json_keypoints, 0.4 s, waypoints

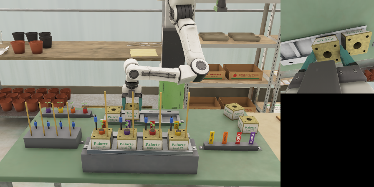R 634 -257 83, 0 0 -100, 2 -100 0, 75. Base. Camera 1905 -155 738, -91 -4 -41, -5 100 0
{"arm": {"points": [634.1, -257.5, 202.8, 633.1, -210.1, 82.8, 634.6, -304.6, 82.7]}, "base": [0.0, 0.0, 0.000]}

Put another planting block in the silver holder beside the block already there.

{"arm": {"points": [634.0, -256.4, 180.8, 633.2, -212.1, 60.4, 634.6, -302.6, 61.1]}, "base": [0.1, 0.0, 0.000]}
